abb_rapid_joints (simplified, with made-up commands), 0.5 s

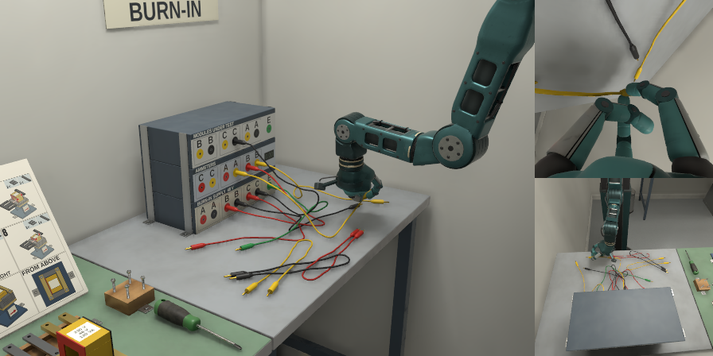R joints 7 8 88 -5 -95 78, 429 -154 913, 5 -71 -71, 6 -70 71, 19, tips 0 29 106, 11 6 150, -10 6 150. Torso joints 836. Base. Camera -129 1079 1441, 55 -77 -34, -82 -58 -1
MoveAbsJ [6.8,7.6,87.8,-5.1,-94.7,78.1], v10, fine, tool0;
g_MoveTo 19.1;
Set_thumb [0.0,29.4,106.2];
Set_index [10.8,6.2,150.3];
Set_middle [-10.1,5.8,149.9];
Set_torso [835.6];
Set_base [0.0,0.0,0.0];

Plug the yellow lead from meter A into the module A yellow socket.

MoveAbsJ [0.6,-0.2,106.5,-14.5,-102.0,53.3], v150, fine, tool0;
g_MoveTo 19.3;
Set_thumb [0.0,29.5,106.1];
Set_index [-10.1,-5.7,134.7];
Set_middle [10.9,-6.1,134.3];
